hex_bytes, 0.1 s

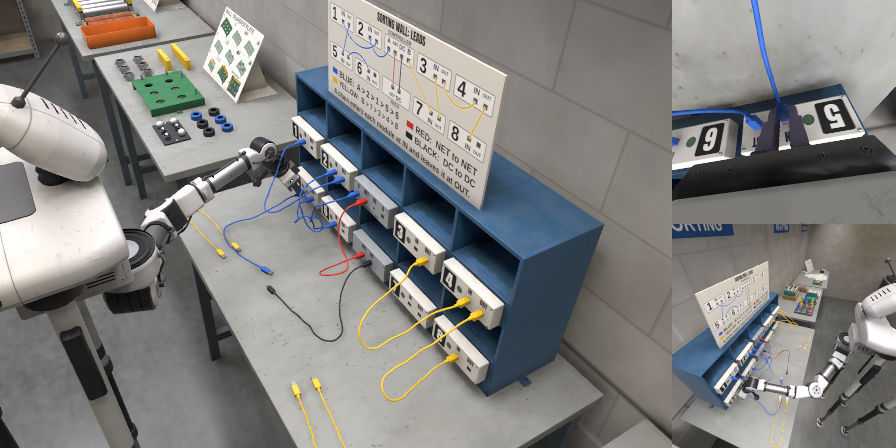R -118 1089 1548, 44 86 25, -49 0 87, 14. Base. Camera 1173, 0 62 78, 100 0 0

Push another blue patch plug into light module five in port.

7D47FD81E800800800FFF800800800
